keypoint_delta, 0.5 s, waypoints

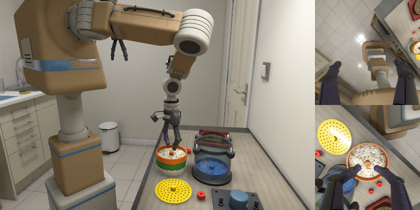R 49 352 717, 0 100 0, -46 0 89, 30, tips 0 -24 146, 0 23 147. L -215 23 1125, 0 100 0, 65 0 -76, 126, tips 0 75 146, 0 -74 147. Base. Camera 467, 0 25 97, 100 2 0

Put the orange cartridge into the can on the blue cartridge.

R501525501499499504503499496t500502500i500497500 L500500500 B500500500
